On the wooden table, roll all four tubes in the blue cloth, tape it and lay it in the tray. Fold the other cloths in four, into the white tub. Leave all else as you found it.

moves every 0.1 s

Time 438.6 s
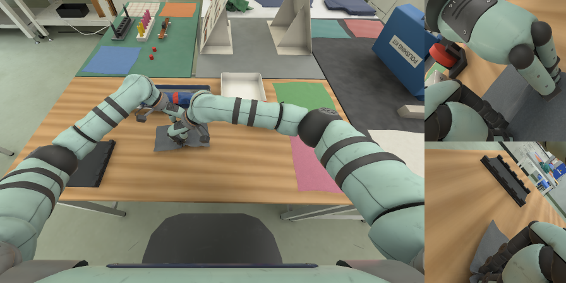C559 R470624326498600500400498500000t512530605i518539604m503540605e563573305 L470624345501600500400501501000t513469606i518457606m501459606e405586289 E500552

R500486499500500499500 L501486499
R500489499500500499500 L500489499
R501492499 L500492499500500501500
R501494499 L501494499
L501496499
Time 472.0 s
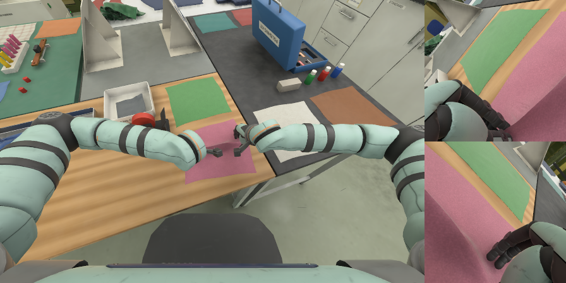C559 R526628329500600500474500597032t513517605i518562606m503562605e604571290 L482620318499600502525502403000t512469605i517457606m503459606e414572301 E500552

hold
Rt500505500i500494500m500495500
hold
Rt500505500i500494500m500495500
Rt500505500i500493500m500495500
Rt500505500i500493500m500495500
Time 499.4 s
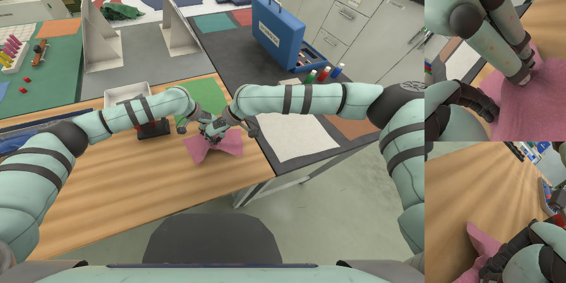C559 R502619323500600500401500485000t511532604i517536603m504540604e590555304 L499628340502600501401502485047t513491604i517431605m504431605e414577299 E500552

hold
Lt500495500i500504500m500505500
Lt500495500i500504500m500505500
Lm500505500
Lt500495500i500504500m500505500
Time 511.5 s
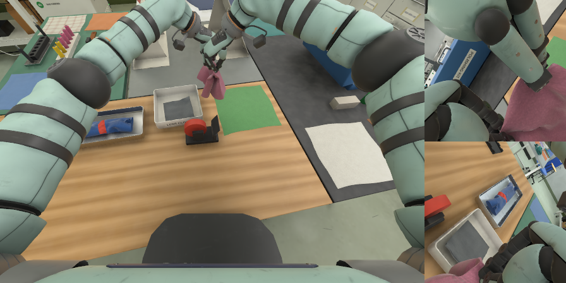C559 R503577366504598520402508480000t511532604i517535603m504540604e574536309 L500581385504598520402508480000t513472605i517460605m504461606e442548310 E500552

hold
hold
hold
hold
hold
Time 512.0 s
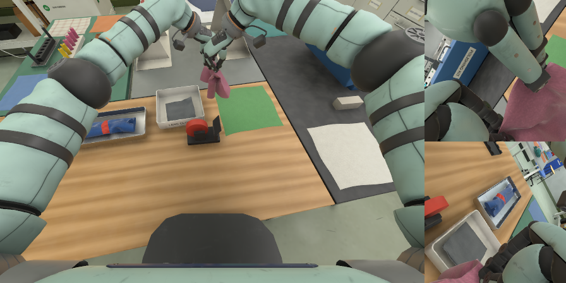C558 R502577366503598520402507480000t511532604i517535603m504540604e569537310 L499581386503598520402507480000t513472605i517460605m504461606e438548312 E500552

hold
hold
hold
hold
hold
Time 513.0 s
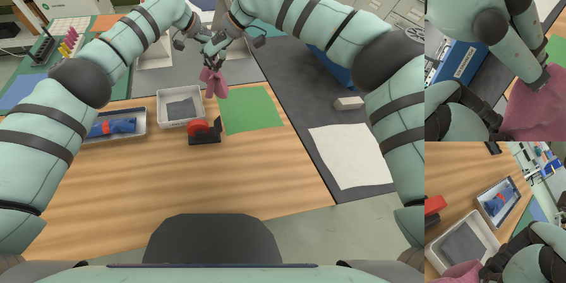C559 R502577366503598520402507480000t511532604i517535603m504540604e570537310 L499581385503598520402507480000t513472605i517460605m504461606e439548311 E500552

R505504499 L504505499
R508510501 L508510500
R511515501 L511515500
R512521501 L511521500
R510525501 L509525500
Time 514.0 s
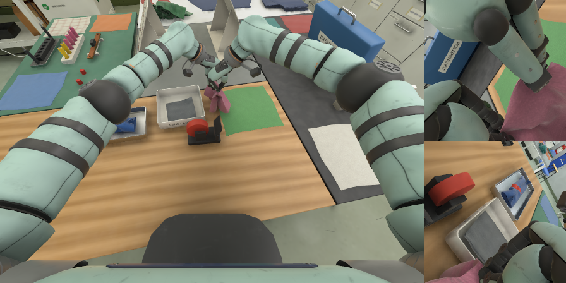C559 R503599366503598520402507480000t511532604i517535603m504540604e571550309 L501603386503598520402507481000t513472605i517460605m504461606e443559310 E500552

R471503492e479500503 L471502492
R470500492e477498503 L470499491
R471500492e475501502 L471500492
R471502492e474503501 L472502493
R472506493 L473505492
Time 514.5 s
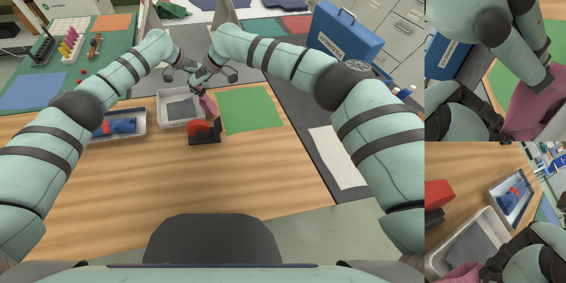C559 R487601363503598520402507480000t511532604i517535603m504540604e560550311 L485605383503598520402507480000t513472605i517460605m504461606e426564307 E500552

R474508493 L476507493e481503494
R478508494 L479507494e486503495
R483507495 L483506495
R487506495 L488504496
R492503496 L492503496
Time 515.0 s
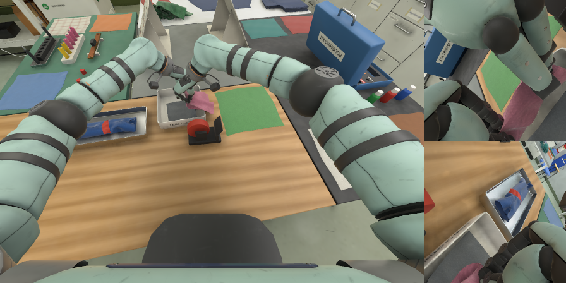C558 R476607361503598520402507480000t511532604i517535603m504540604e550552310 L475609381503598520402507480000t513472605i517460605m504461606e417566304 E500552

R496501497 L496501497
R499499498
hold
hold
L500498498
hold
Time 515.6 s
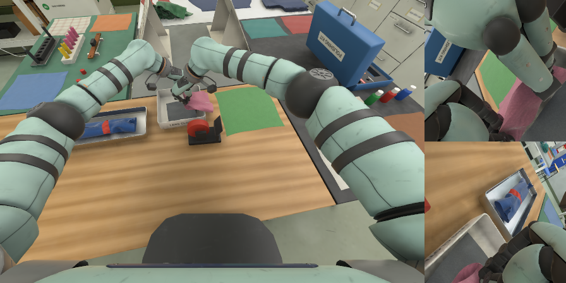C559 R474607361503598520402507480000t511532604i517535603m504540604e548553310 L473610380503598520402507481000t513472605i517460605m504461606e416567304 E500552

hold
L501498499
hold
hold
hold
R500499498 L499499498
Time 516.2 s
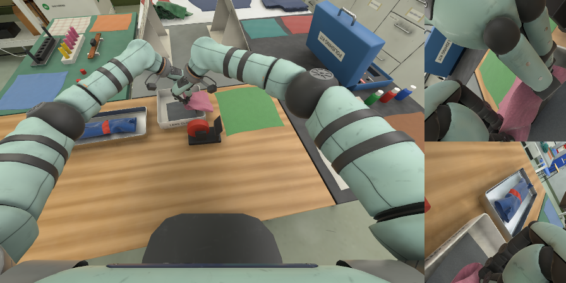C559 R474607361503598520402507480000t511532604i517535603m504540604e548553310 L473610380503598520402507481000t513472605i517460605m504461606e416567304 E500552

R497500497 L497500497
R493502496501500501500 L494502497501499501500
R490504496 L490503497
R488506496501500502500 L487504496501500501500
R486507495501500502500 L486505495501500502500
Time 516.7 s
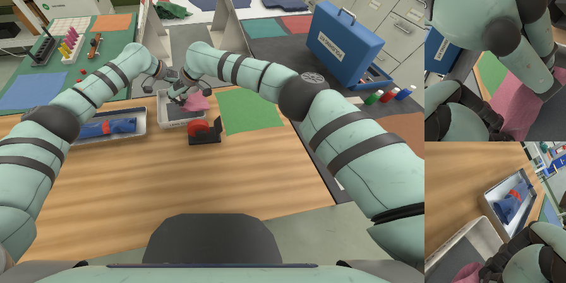C558 R469610360501598521402506480000t511532604i517535603m504540604e544555309 L468612379502598521402506480000t513472605i517460605m504461606e413568302 E500552

R486507495501500502500 L486506495
R486508494 L487506495501500502500
R486509494502500502500 L488507495501500502500
R488510495502500502500 L488508496501500502500
R491511496502500502500 L491509496501500502500
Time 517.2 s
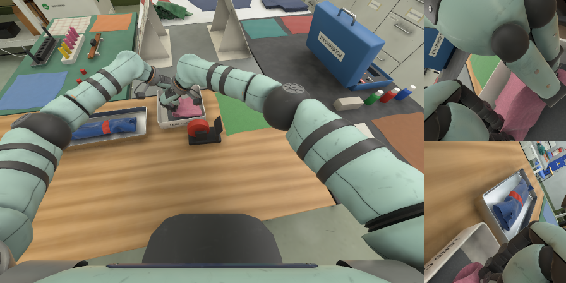C558 R461616358499597523402503480000t511532604i517535603m504540604e537559306 L461617378498597523402503480000t513472605i517460605m504461606e408570299 E500552

R493511496502500503500 L493510497501500502500
R495509497 L495508497502500502500
R497506497501500501500 L497506497501500502500
R499503497501500501500 L498503498501500502500
R500501498501500501500 L499501499
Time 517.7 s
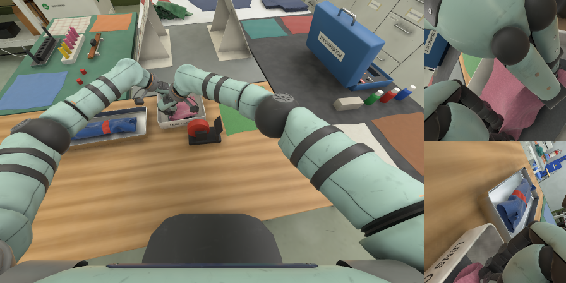C558 R458621357496597525402501480000t511532604i517535603m504540604e534563304 L458622377495597525402500480000t513472605i517460605m504461606e407572297 E500552

R500500498
hold
L501498498
hold
Rm500493496 Lt502473489
Rt503516493i499496497m500499498 Lt501480493i499508496m500503497
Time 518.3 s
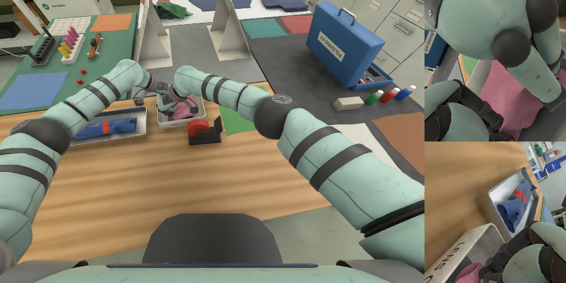C558 R457622357495597525402500480000t511532604i517535603m503540604e534563304 L457622377495597525402500480000t513472605i517460605m504461606e407573297 E500552

Rt502500499i501510502m500510501 Lt500495498i500492501m499491499
Rt502489501i501520503m501517502 Lt499505500i501485501m500486500
Rt502486501i501517502m501516501 Lt500508500i501484501m500484500
Ri501514501 Lt499510500i501487499m500487499
Rt500495501 Lt500505500i500494499m500493499
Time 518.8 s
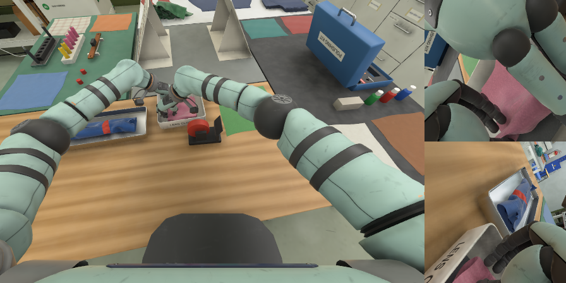C558 R457622357495597525402500480021t513522604i518555606m503557605e534563304 L457622377495597525402500480021t513477605i518444606m503444605e407573297 E500552

Rt500499500m500501500 Li500499500m500498500
Ri500501500
hold
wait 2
R502497498 L500498499
hold
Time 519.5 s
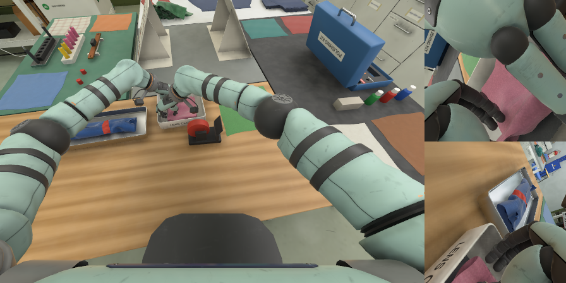C558 R457621357495597525402500480024t513521604i518558606m503558605e534563304 L457622377495597525402500480024t513479604i518443606m503442605e407573297 E500552

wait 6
L501497499
hold
hold
hold
R501495497 L500495498
R501491495 L498491496
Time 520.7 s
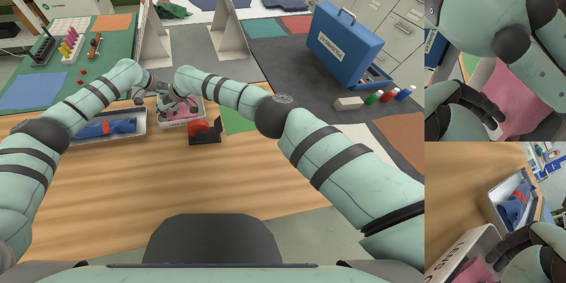C558 R457621357495597525402500480024t513521604i518558606m503558605e534563304 L457621377495597525402500480024t513479604i518443606m503442605e406572297 E500552

R503484493 L495485494
R505477492e515485508 L494480491
R510473491498500500500e519482509 L496477490498500500500
R516472491497500500500e522483509 L498476490497500499500
R521473494497502500500 L502477492497499499500
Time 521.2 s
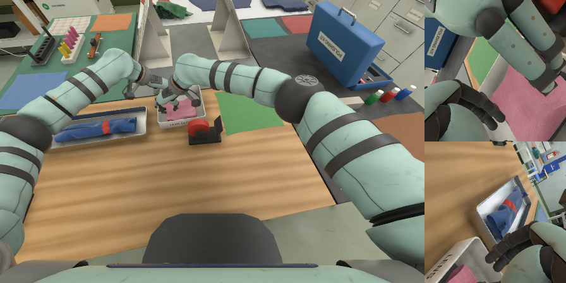C559 R461609354495597524402500480024t513521604i518558606m503558605e545554309 L454611373495597524402500480024t513479604i518443606m503442605e400567295 E500552

R524476497497504500500 L506478494497497499500
R527479499497505500500 L508480496497495499500
R529481501497506499500 L509482497498495500500
R527483502498507499500 L509483497498495500500
R524485502498506500500 L508485497498495499500
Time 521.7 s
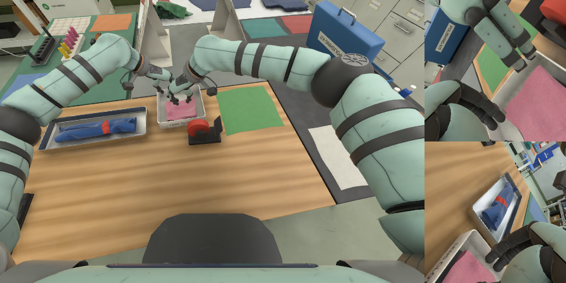C559 R475599354498598520400500491024t513521604i518558606m503558605e560546311 L458601371494598518404500472024t513479604i518443606m503442605e399561297 E500552

R520488501498505500500 L508487498499496499500
R516490501499504500500 L506490498499497500500
R511493501499502500500 L504493498e502493503
R507495500499501500500 L503495499500499500500
hold
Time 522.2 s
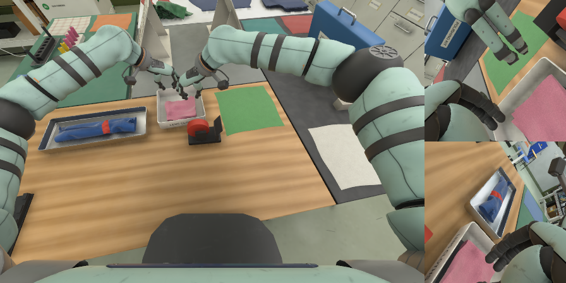C559 R482594355499598517400500497024t513521604i518558606m503558605e567543311 L460597371494598516406500467024t513479604i518443606m503442605e399558298 E500552

hold
L500498498
hold
R502498498500501500500t500497500i500502500m500502500 L501498499t500502500i500498500m500498500
R506498499500502500500t500493500i500507500m500507500 L504498499500498500500t500507500i500493500m500493500
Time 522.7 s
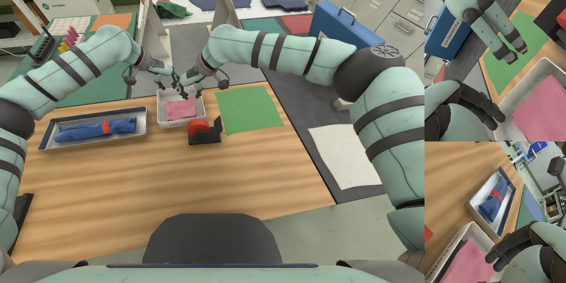C559 R483594355500599517400500498025t513521604i518558606m503558605e567543311 L460597370494598516406500467025t513480604i518442606m503442605e399558297 E500552

R511498501500503500500t500493500 L507497499499496500500
R519498503499507500500e513495498 L513496499499493499500t500505500
R527497505498510501500e520493496 L518495500499489499500
R535496507498513501500e524494495 L522494500499487499500
R539496508498515500500e526493493 L525494500498485499500
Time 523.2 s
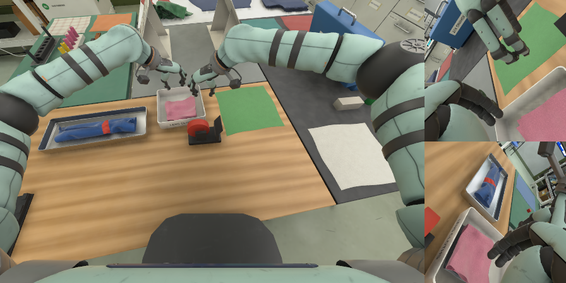C559 R495594357501599515401499513038t513514604i518565606m503565605e577540309 L468596371493599513413501452038t513486604i518436606m503436605e402556300 E500552

R540497508497515500500e525493492 L527494500498484498500
R540496509497515501500e523494492 L526494500498484498500
R540496509498515501500e524494490 L525494499498484499500
R540496508498515501500 L525494500498484499500
R539498508497514500500 L524496500498484498500
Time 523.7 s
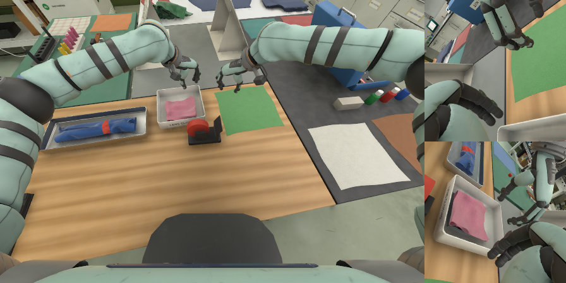C559 R517593363503600509409499542038t513514604i518565606m503565605e591535303 L482593371493600507431500427038t513486604i518436606m503435605e411552305 E500552

R539499509497515500500 L525498499499484498500
R537502510498516501500 L525501499499484498500
R535505511499517501500 L525503499500483497500
R533508512499517502500 L526506499500483497500
R532509512500517502500e508501495 L526509499500483498500
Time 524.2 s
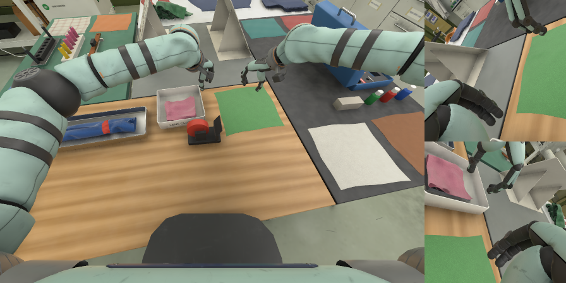C558 R537595369502600504426499567038t513514604i518565606m503565605e600535298 L496595371496600503458501409038t513486604i518436606m503435605e424552309 E500552

R532510512500518501500e506501496 L525511499501482498500
R532510512500518502500e505503497 L525511499501482497500
R531511512500517502500e503503498 L524510499501483497500
R530512511500517501500 L523512499501483498500
R526516510500517501500 L521516498500483498500
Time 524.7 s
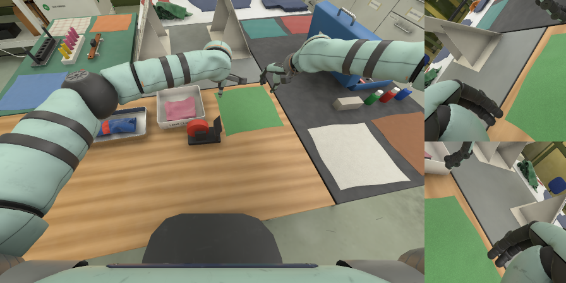C558 R555603376500600503453497588038t513514604i518565606m503565605e603535295 L510603372500600503490503401038t513486604i518436606m503435605e441555311 E500552

R520521509500516501500 L517521498500484498500
R512525506500514501500 L512526498500486498500
R506528503500511500500 L507528497500489499500
R502525501500509499500 L503525497500492500500
R500519499500507499500 L501519497500494500500
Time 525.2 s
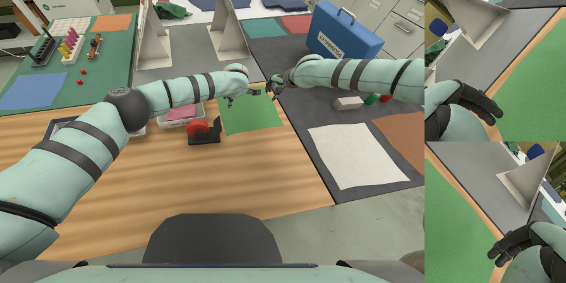C558 R562617380499600502476497597038t513514604i518565606m503565605e601542297 L517617371501600502515502401038t513486604i518436606m503435605e455562308 E500552

R499512499500504500500 L500513497500496500500
R498507499500502500500 L500507498500497500500
hold
hold
hold
R499498498
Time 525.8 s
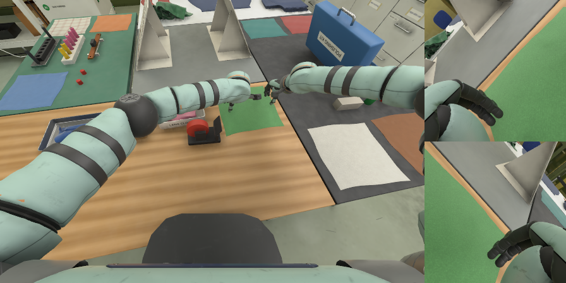C558 R562621380499600502480498598038t513514604i518565606m503565605e600544298 L517622371501600502520502402038t513486604i518436606m503435605e458564307 E500552

hold
L498498498
L497498498
hold
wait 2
R499500499 L499500499
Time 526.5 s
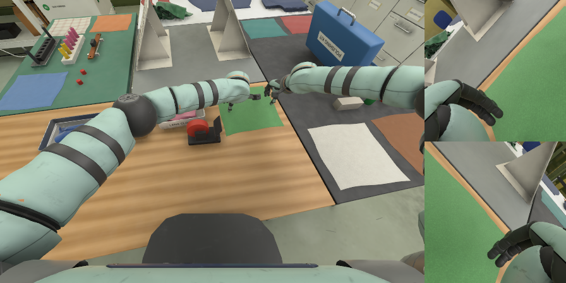C558 R562621380499600502480498598038t513514604i518565606m503565605e600544298 L516621371501600502520502402038t513486604i518436606m503435605e458564307 E500552

R499503499 L499503499
R499507499 L499507499
R498511499 L498511498
R498511498 L498511498
R499508498 L499508499
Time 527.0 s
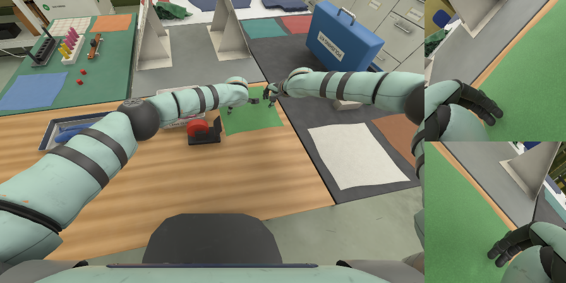C558 R562627380499600502480498598038t513514604i518565606m503565605e599548299 L516627371501600502520502402038t513486604i518436606m503435605e459567306 E500552

R499505499 L500504498
R498502498 L499502498
R498500498
hold
hold
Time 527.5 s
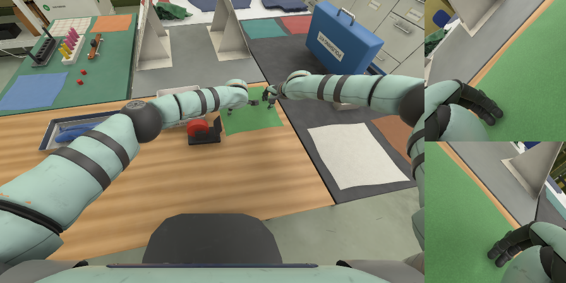C558 R561628380499600502480498598038t512514604i518565606m503565605e598549300 L517628371501600502520502402038t513486604i518436606m503435605e460568305 E500552

Rt500505500i500494500m500495500 Lt500495500i500507500m500505500
hold
R499499500501501500500i500494500m500495500 Lm500505500
Rt500504500i500493500m500495500 L498501500t500495500i500507499m500505500
Rt500504500i500494500m500495500 Li500507499m500505500
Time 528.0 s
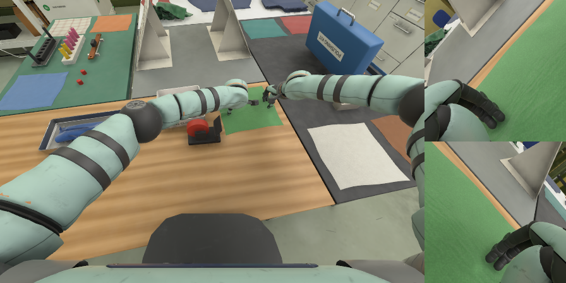C558 R561628381499600503481497598028t512518604i518558606m503559605e598549300 L517628372501600502520502402028t513482604i518442606m504441605e460568306 E500552

Rt500504500i500493500m500495500 Lt500496500i500507500m500505500
Rt500504500i500493500m500495500 Lt500495500i500505500m500505500
R499500500t500505500i500493500m500495500 L498501500501500500500t500495500i500505500m500505500
R499500500501500500500t500505500i500493500m500495500 Lt500494500i500506500m500505500
Rt500505500i500493500m500495500 Lt500494500i500505500m500505500
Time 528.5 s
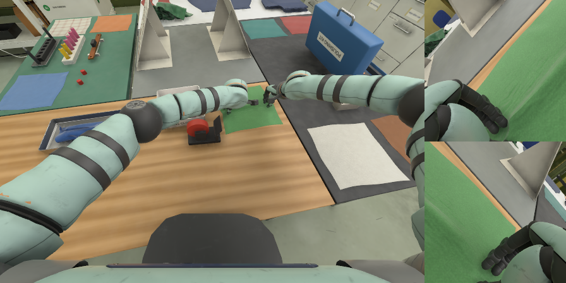C558 R561628381499600503481497598014t512523605i518548606m503551605e598550300 L517628372501600502519502402016t513479605i518451606m504448605e460568306 E500552

Rt501505500i500493499m500495500 Lt500494500i500506500m500505500
Rt501505500i500493498m500494500 Lt500493500i500506500m500505500
R499500500t500505500i500494498m500494500 Lt500493500i500506499m500506500
R499500501t500506500m500494500 L498501500t500492499i500506498m500506500
Rt500506500m500494500 L498501501t500492499m500506499
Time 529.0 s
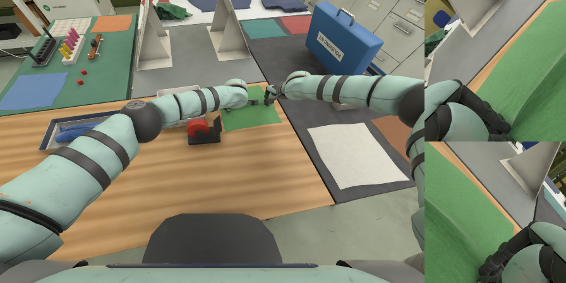C558 R561628381499600504481496598000t512529605i518539604m503543606e598550300 L517628372501600502519502402002t513472605i518459605m504456606e460568306 E500552

R499500500501500500500t500506500m500494500 Lm500506499
Rt500507500 Lt501489497i499505498m500503498
Rt500508499 Lt502481493i498510496m500505497
Rt501509499m500499499 Lt503474489i498515493m501507496
Rt501509497i499495498m501498498 Lm501507496
